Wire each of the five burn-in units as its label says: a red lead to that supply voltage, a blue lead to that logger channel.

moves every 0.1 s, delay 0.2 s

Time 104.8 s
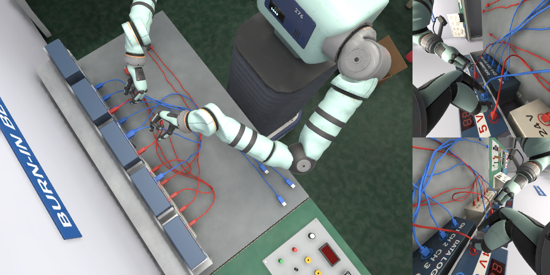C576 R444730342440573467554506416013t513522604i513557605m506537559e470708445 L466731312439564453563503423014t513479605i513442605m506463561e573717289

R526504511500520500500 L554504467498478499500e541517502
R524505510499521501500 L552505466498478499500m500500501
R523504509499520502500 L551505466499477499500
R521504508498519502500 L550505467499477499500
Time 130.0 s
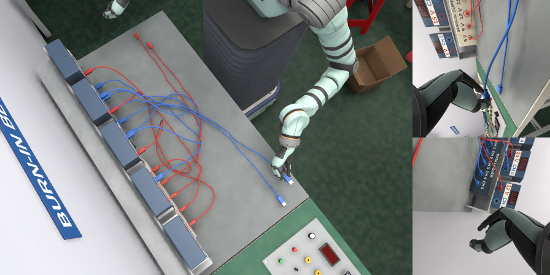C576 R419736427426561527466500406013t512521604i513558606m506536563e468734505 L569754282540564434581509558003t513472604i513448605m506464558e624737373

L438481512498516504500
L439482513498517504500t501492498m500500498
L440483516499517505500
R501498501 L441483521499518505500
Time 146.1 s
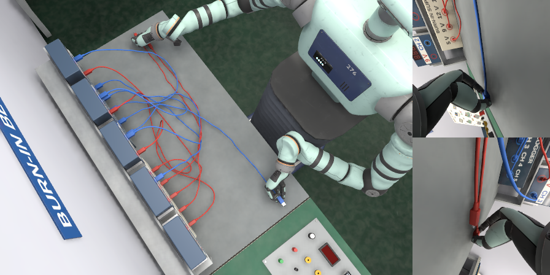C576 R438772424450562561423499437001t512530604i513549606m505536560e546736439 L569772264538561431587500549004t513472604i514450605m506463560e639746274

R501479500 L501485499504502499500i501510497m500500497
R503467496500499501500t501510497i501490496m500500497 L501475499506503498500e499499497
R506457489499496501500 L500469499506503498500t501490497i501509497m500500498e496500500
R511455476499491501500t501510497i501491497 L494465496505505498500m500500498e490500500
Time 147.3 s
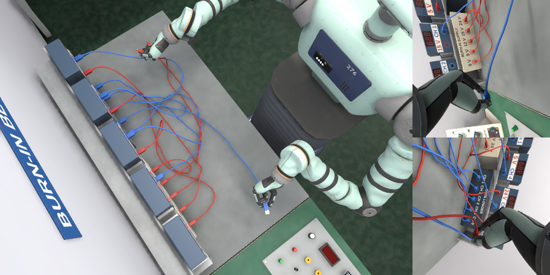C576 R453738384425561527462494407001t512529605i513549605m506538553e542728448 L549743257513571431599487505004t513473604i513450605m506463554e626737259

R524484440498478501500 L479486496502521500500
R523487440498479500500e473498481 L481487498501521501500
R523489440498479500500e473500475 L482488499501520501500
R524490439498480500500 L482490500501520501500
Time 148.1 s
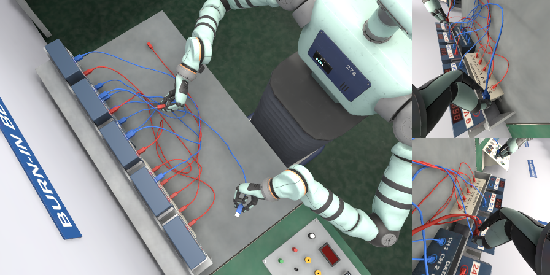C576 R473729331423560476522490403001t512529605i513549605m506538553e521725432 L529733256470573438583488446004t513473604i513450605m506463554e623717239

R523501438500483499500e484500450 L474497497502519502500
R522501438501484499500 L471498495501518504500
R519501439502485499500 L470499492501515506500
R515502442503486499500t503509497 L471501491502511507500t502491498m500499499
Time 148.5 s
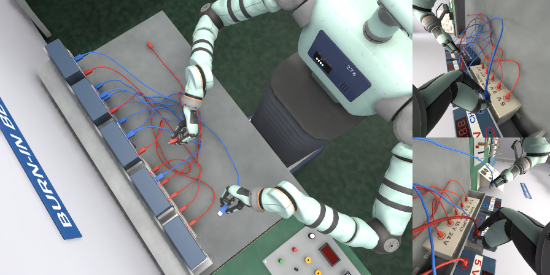C576 R483729303432561459545490411001t512529605i513549605m506538553e512726413 L517731255451572451564492424004t513473604i513450605m506463554e620711236

R511503447505488500500 L475504490501507506500
R503504456507492500500 L479505491501503505500
R493504467506496500500 L483504492
R488503477504498501500 L487502494500500502500
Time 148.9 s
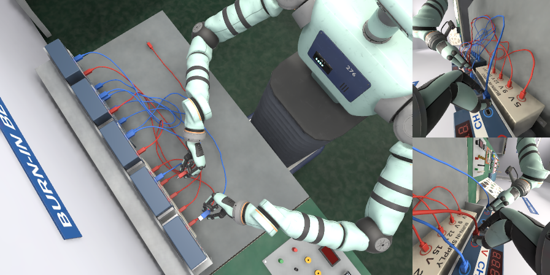C576 R488731279441564451560495421001t513529605i513549605m506538553e506720391 L504732251439568461553498415005t513473604i513450605m506462553e613710237

R489501485 L492501496
R493500492501500500500 L496501499
hold
L500498501
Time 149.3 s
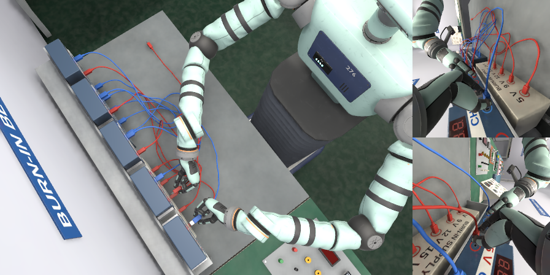C576 R484734270442567453563500422001t513529604i513549605m506538553e504714379 L498734249437567461552500415005t514473605i513450605m506462553e609710238

hold
hold
L501499501
R501499501
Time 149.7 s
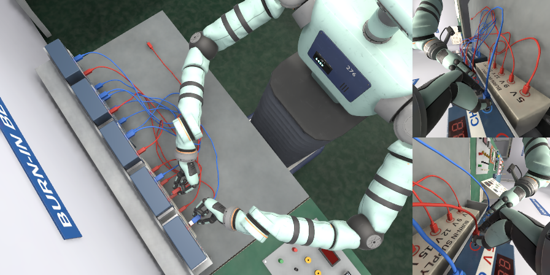C576 R483734269442567454562500422001t513529604i513549605m506538553e504713378 L498734249437567461553500415005t514473605i513450605m506462553e608710239

hold
R500499501
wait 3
R499498500498499503500 L499498500499502502500
R497498499496498505500t500509497e504505500 L497498499498504503500
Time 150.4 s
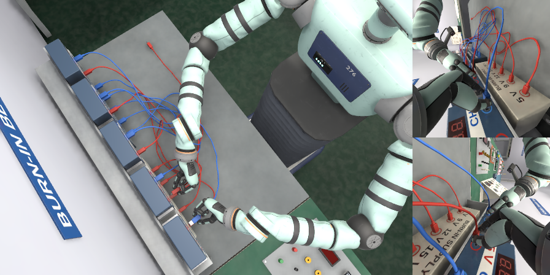C576 R483734269442567454562500422001t514529604i513549605m506538553e504713378 L498734249437567461553500415005t514473605i513450605m506462553e608710239

R496499499 L497498498
R497499499 L497498499499501500500
R497498499 L497498499
R497498498 L497498499
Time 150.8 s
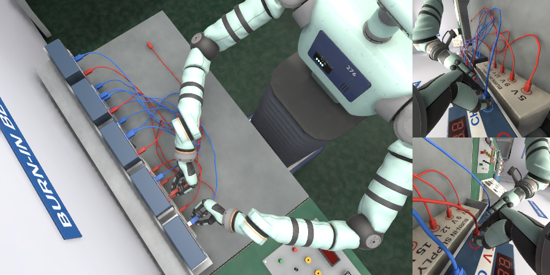C576 R482734268440563450564500423001t513529604i513549605m506538553e505714378 L497734248434565462550500413005t514473605i513450605m506462553e608710239

L498498499
hold
hold
R498500499t501512496i502488495 L498500499t500487496i502511496
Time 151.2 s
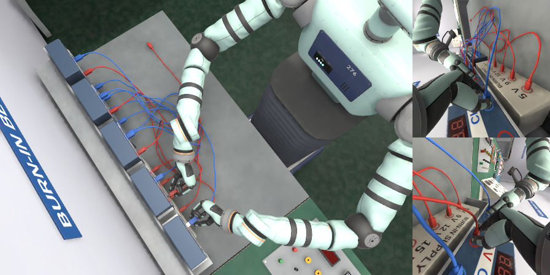C576 R481734268440563450564500423001t513529604i513549605m506538553e505713377 L496733247434565462549499413005t514473605i513450605m506462553e607709239

R497500498t503521491i504479490m500500501 L497500498t501478491i504520491m500501501
R496500498t504530485i506471484 L497500496t503469485i506528484
R495500498t503531485i506471484 L495500495i506529484
R494500497m500500499 L494500495m500500499
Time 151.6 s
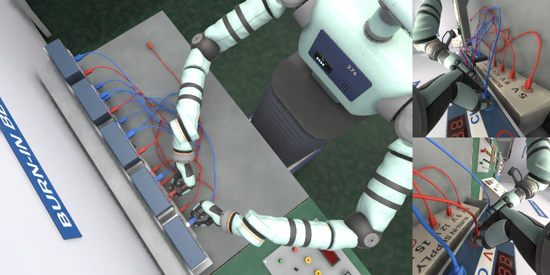C576 R481734267440563450564500423001t514530604i514548605m506538553e505713376 L495734247434565462549499413004t514472604i513450605m506462553e606709239

R493500497 L494500494
R492501496t502529485i506470483 L493501494
R491502496 L492501493
R491502496 L492501493
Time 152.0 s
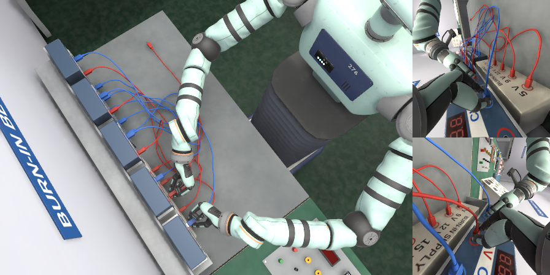C576 R480733267440563450564500423000t515531604i513549605m506538553e505712375 L494733246434565462549499413002t515471604i514450605m506463553e604709240

R491502496 L493502494
hold
R492502496 Lt500471486
hold
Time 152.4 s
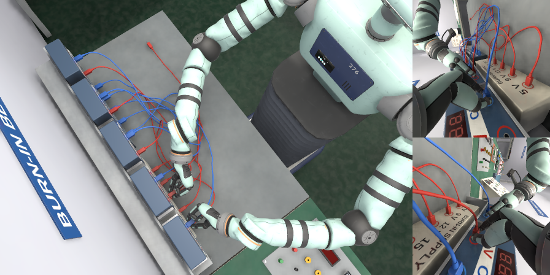C576 R479733267441563450564500423000t516532604i514549605m506538553e505712375 L493733245434565462549499413002t516471604i514450605m506463553e603708240

hold
R496503500500500500500t500522490i504476489 L499502497t499478491i504523489
R499503503t499508497i501491497 L502502500500500500500t499492497i501508497
R500502502t500499500i500500499 L502501500t501501500i500500499
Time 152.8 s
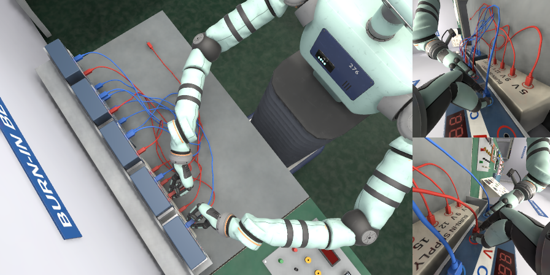C576 R479733267440563450564500423000t517532604i514549605m506538553e505712374 L493733245434565462549499413002t516471604i514450605m506463553e603709240

Rt500498500i500501500 Lt501502500i500499500
R501500502t501498500 Lt501502500i500499500
R503499503t500498500i500501500 L501499501t501503500i500499500
R507499504499503502500t500497500i500502499 Lt500505500i500497499m500500501
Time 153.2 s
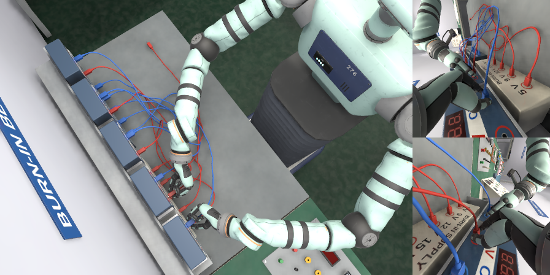C576 R479734267441563450564500423001t516531604i513552606m506538553e505713376 L494734245434565462549500413004t515472604i513448605m506463553e605709240

R510499506498505503500t500497500 Lt499505501i500497500m500500502
R512499506497505504500 Lt498503501i500497500m499501507
R512500506497505504500t499498500m500499504 Li500499500m499501507
R507499504498503502500t498498500m500498506 Lm500501506
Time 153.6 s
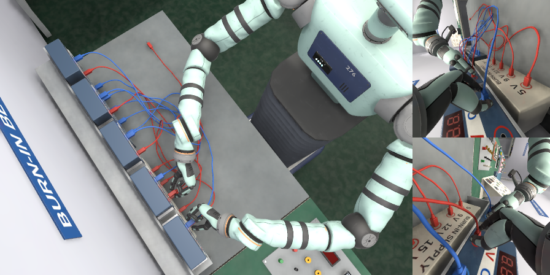C576 R481735268437561451561500421005t516528604i513554605m506538553e506716378 L493734245434565462549499413010t515476604i513445605m506463553e605709240

Rt497498500i500499500m500498506 Lt499500500m500500504
Rm500500503 Lm500500502
R501499501m500500502
Rm500500502
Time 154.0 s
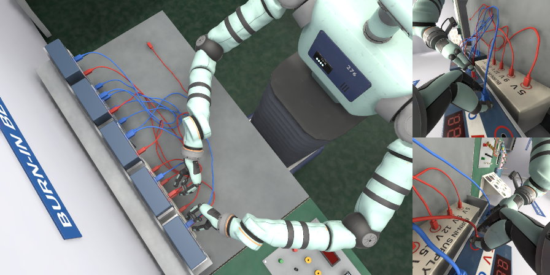C576 R484735270433557453558500418007t515526604i513555605m506536558e509720380 L494734245434565462549499413012t514478605i513443605m505464561e605709240

Lm500499501
Rm500500502 L501498501
R501498502
hold
R501498501m499501501 L501497501
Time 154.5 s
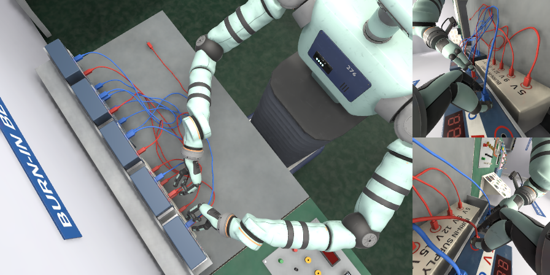C576 R484735270433557453558500418007t514525604i513554605m506535561e509720380 L494734245434565462549499413012t513478605i513443605m505463562e605709240

hold
L501498501
Rt499503500i500497500
R501499502
Ri500496500
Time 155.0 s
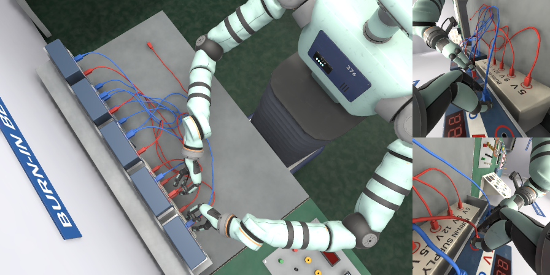C576 R484735270433557453558500418007t514525604i513554605m505536562e509720380 L494734245434565462549499413012t513478605i513443605m505463562e605709240

R500499501t500503500i500496500
Ri500496500
R499498500t500503500
R498498499i500498500
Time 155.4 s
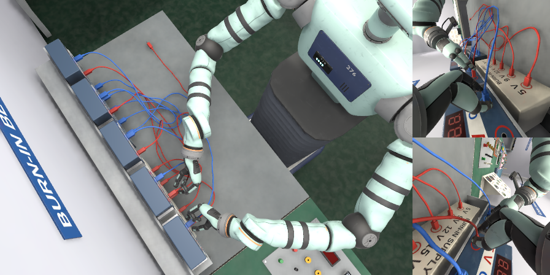C576 R484735270433557453558500418002t513528604i513550605m505536562e509720380 L494734245434565462549499413012t513478605i513443605m505463562e605709240

R497498499t500499500i500499500
R496498499t500503499i501495498
R495498498t501510497i502489496m501500497
R493498497t501509497i502491496
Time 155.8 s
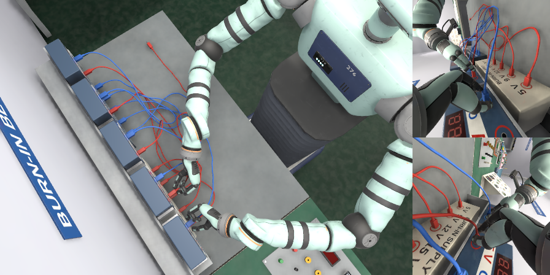C576 R483735269433557453558500418000t513530604i513548605m505536562e509719379 L494734245434565462549499413012t513478605i513443605m505463562e605709240

R490498496t500509497i501492497
R489499495t500510497i501492497m500500497
R489500495i501491497
R490500498t500511496i501489496m500500497
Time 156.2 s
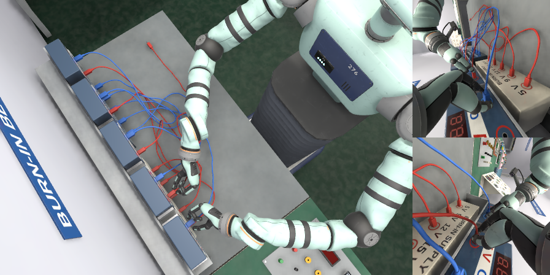C576 R482734268434557452558500419000t514531604i515545604m506536559e508718378 L494733245434564462549499413012t513478605i513443605m505463562e605709240

hold
Rt499513495i501487495m500500498
Rt500514495i502486494m500500498
hold
R492500500t500513495i502489495
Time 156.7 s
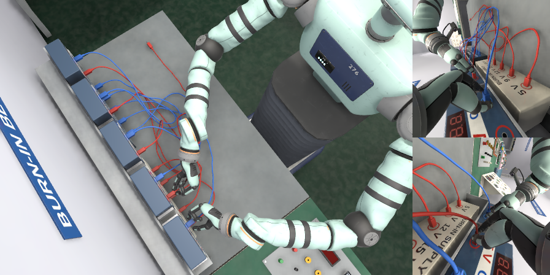C576 R482734268434558452558500419000t514531604i514544604m506536556e508717378 L494734245434564462549499413012t513478605i513443605m505463562e605709240

R498501504t498504498i499497498m500500503 L499500501
R501501505t498494500i498507500m500500505 L500500502
R501500504t498489501i498511500m500500505
R502499504t499488502i498511501 L503497503
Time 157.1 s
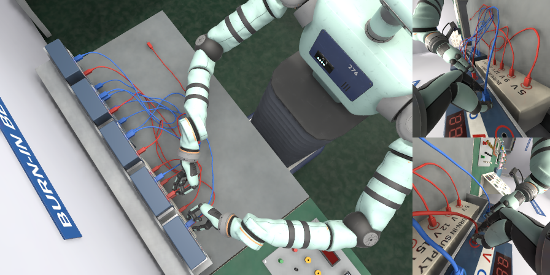C576 R482734269434557452558500419000t514533603i515546605m506536555e508718378 L494734245434565462549500413012t513478605i513443605m505463562e605709240

R503498503t499493501i498511501m500500502 L504497503
R508495506i499505500m500500502 L506497504
R516490511499500500500i500501500 L508495506
R517487523497501500500i500498500m499500502 L511493508
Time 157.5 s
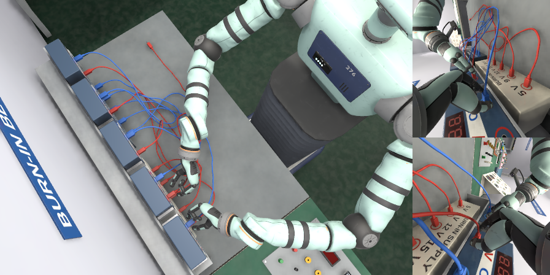C576 R482735270433557453558500418012t513522604i513557605m506536560e508719379 L494734246434565462549499413012t513478605i513443605m505463562e606709239

R513487537496504499500 L514490510499499500500
R504490550496509498500t500502500i500499500m500500501 L518491510499497500500t500501500i500499501
R494494559497513499500t501507499i501495499m500500499e514519546 L523493508499493500500
R488497563498516499500t500501500i500499500m500501500 L526495504499489499500i500499500
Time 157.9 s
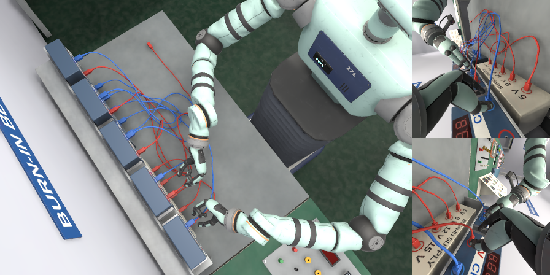C576 R488730279432556453555497417013t512521604i513558605m505536562e510723389 L499732248434564461550499413012t513478605i513443605m505463562e610709238

R484498564499518499500t501505499i501494499 L528498500499486499500
R482499563499518499500t500497501i500501501m500500501 L528499496498485500500
R481501562500518499500 L527500495498484500500
R480503562501519499500e522506537 L526501494499483500500
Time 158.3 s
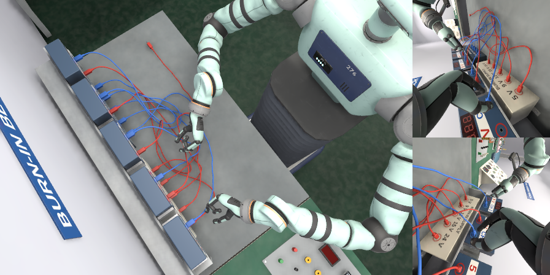C576 R484729306424556466536492407008t513525604i513555605m505537562e516730409 L510730250441564451562497422013t513478605i513442605m505463563e619712237

R479505561501520499500 L526502494499484500500
R478507561501520499500 L526503494499484500500
R478509560501519499500 L525503493499484500500
R479511561501520499500 L525503492499484500500
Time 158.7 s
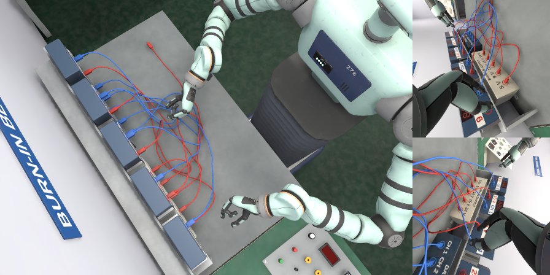C576 R475731333419558488509492401011t513523605i513556606m505536562e525732427 L522731247455563437579496439014t513479605i513442605m505463563e627718239

R482512561502520498500 L525503492499484500500
R484513561502520498500 L524503493499484500500
R485514561501520499500 L522503493499485500500
R485516561501520498500e527503513 L521503493500486500500
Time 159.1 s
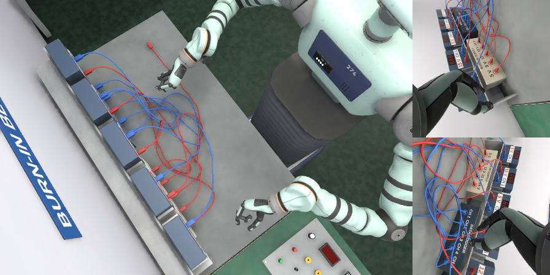C576 R467735357420560508484493401011t513522605i513556606m505536563e536731440 L532732243469562428590496457014t513479605i513442605m505463563e633724243

R483518561502520498500 L520502493500487500500
R483521559502520498500 L518502494499489500500
R483523557501520498500 L516502495499490501500
R484524551501519499500 L514501495500491501500
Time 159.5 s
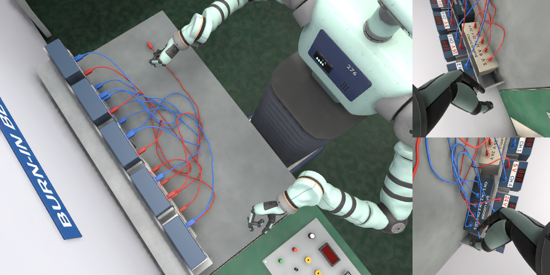C576 R459743387429562534454496411011t513522605i513556606m505536563e547731447 L543734239487562423598496480014t513479605i513442605m505463563e637729248

R487526543501517499500 L513501496500493501500
R491528530501513499500 L511501497499494501500
R496529515502508500500 L509501497500495501500
R500526504502505500500 L508500497500496501500
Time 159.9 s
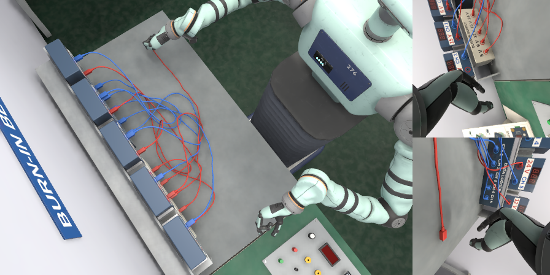C576 R453752408441563550434498425011t513522605i513556606m505536563e552733446 L549735237495562421600497492014t513479605i513442605m505463563e640732251

R501519501502504500500 L507500498500497501500
R501510500501503501500 L505500499500498501500
R501503500
R501500500
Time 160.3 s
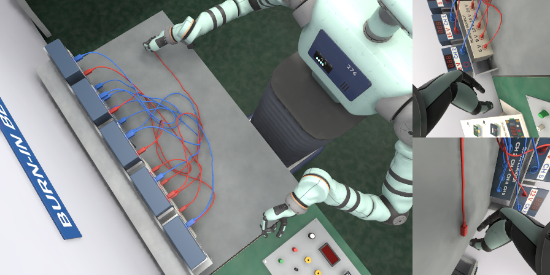C576 R452765414448562559425500434011t513522605i513556606m505536563e554737441 L553736236500562421600499499014t513479605i513442605m505463563e642733253

hold
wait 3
R501498499 L501499499
hold
hold
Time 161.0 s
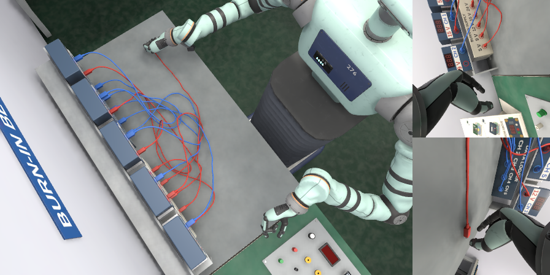C576 R452766414448561560424500435011t513522605i513556606m505536563e554738440 L553736236500561421600500500014t513479605i513442605m505463563e642733253

hold
R501502500500499500500
R501506500
R501508500500499500500
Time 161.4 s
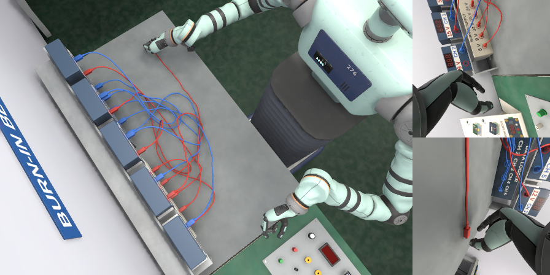C576 R452766413448561559424499435011t513522605i513556606m505536563e554738440 L553736235500561421600500500014t513479605i513442605m505463563e643733253

R501508499500499500500t500505500i500496500
R501506500t500507500i500494500
R501504500i500493500
Rt500506499i500493499
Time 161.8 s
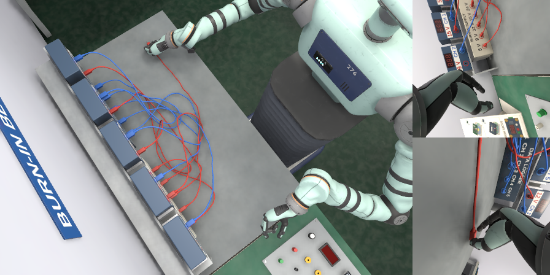C576 R452770413447561559425500433008t513524605i513555606m505536562e555739440 L553736235500561421600500500014t513479605i513442605m505463563e643733253

R501500500t500506499i501493499
hold
Rt501509497i502491497m500500498
Rt502512496i502488495m500500497
hold
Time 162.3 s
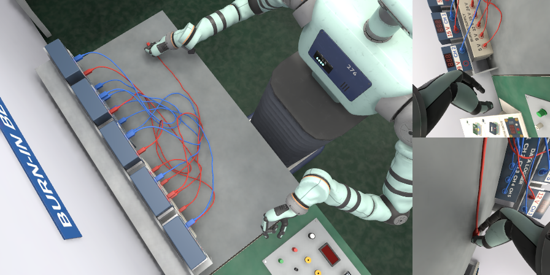C576 R452771413447561559425500433001t512529605i513549606m505536562e555739439 L553736235500561421600500500014t513479605i513442605m505463563e643733253

R501497501m500500497
R501486500498500501500t501510496m500500497
R502473499497499502500t501510497i501490497
R504461493496498503500m500500497
R508456484496495503500t501510497
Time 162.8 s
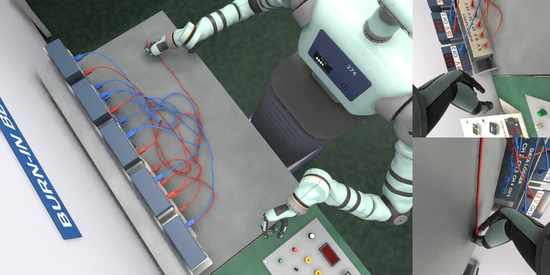C576 R452769413447562558425499433001t513529605i513549605m505537558e555739440 L553736235500561421600500500014t513479605i513442605m505463563e643733253

R514459469496490503500m500500497
R519465455496486502500
R520470446496483502500
R519475443496482503500i502491497m500501498
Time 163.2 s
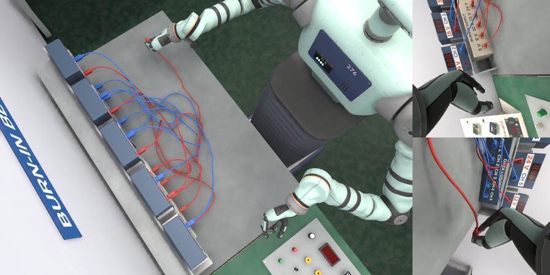C576 R455753405440563549432492427001t513529605i513549606m505537556e555736443 L553736235500561421600500500014t513479605i513442605m505463563e643733253

R517479441497482503500
R515481440497482502500
R513482439496482501500
R513483439496482501500
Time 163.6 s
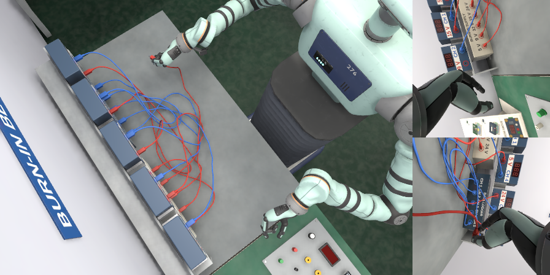C576 R462742380428562529452486413001t512529605i514549606m505537553e550737441 L553736235500561421600500500014t513479605i513442605m505463563e643733253

R517484440497482502500
R521485441497482502500
R526486442497482501500
R530487444498482500500
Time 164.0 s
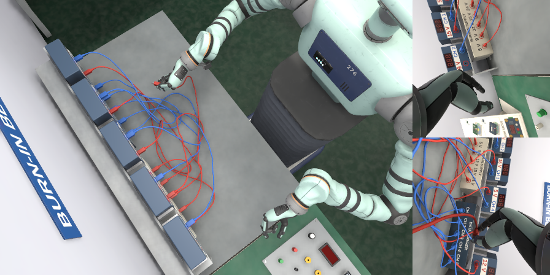C576 R468735353422562507477481405001t512529605i514549606m505538553e539738432 L553736235500561421600500500014t513479605i513442605m505463563e643733253

R533489445498483500500t503509497
R534491445498483501500
R533493444498483501500
R531494444499484500500
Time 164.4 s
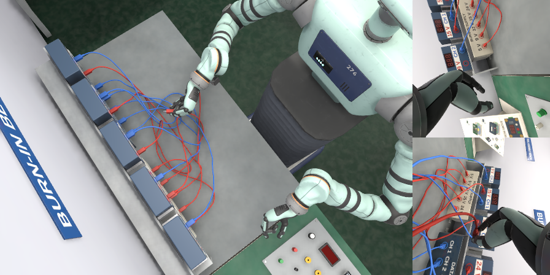C576 R481730328422561485502478402001t512529605i514549606m505538553e531738420 L553736235500561421600500500014t513479605i513442605m505463563e643733253

R529496442500484500500
R527498440500485500500
R525499440501486500500
R524500439501486500500
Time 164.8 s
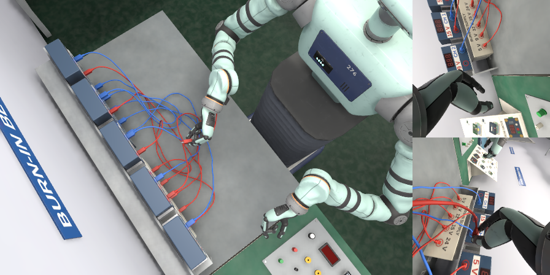C576 R493728306426560468522477405001t513529604i514549606m505538553e525738403 L553736235500561421600500500014t513479605i513442605m505463563e643733253

R523501439502486501500
R522502439503486501500
R520502440503487501500
R518502442504488501500e490466451
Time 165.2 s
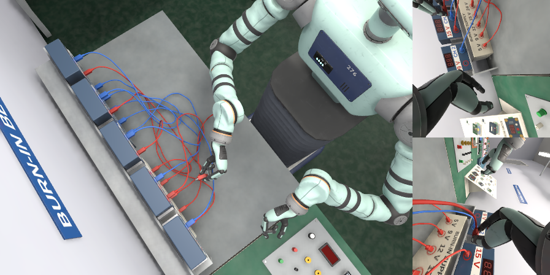C576 R504728275435560454543480412001t513529604i514549606m505538553e520732383 L553736235500561421600500500014t513479605i513442605m505463563e643733253

R513503447507490502500e491459451
R506504453510492503500
R496505464510495503500
R489504474508498503500
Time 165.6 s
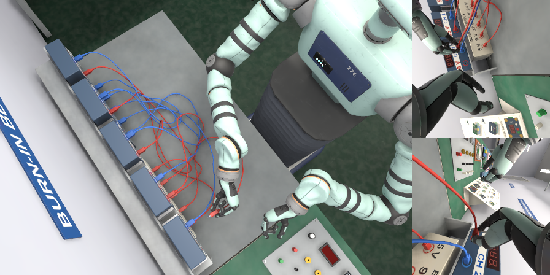C576 R512730250442563448558487420001t513529604i514549606m505538553e517718361 L553736235500562421600500500014t513479605i513442605m505463563e643733253

R488503483504499502500
R490501489502500501500
R495500496501500500500
R499499500
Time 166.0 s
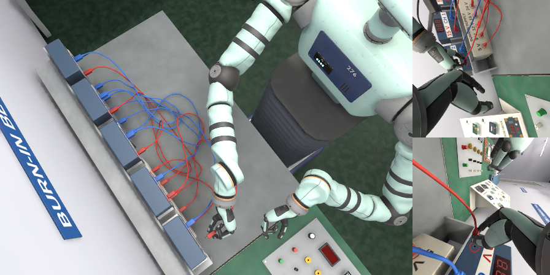C576 R509733237442567453562499422001t513529604i514549606m505538553e519705348 L554736235500562421600500500014t513479605i513442605m505463563e643733253

hold
hold
hold
hold
